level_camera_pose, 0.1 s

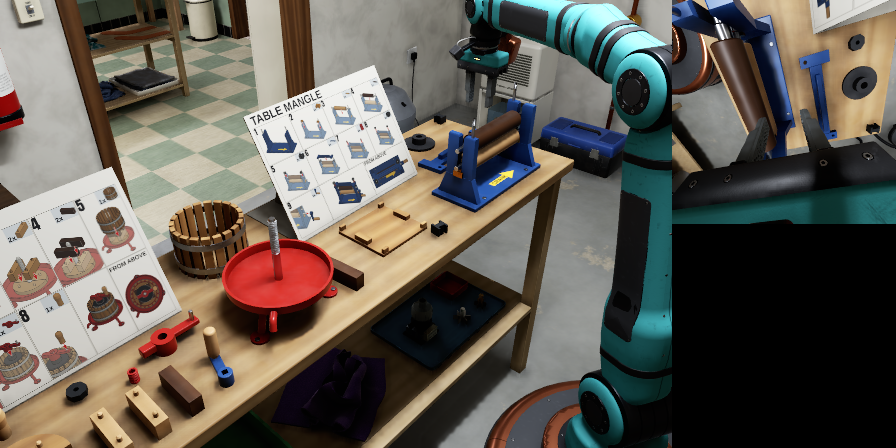R 327 563 1388, 0 100 0, -70 0 71, 44. Base. Camera 765, -2 55 84, 100 4 0
R582641597500600500430500571044 B500500500

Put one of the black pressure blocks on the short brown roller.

R579647618
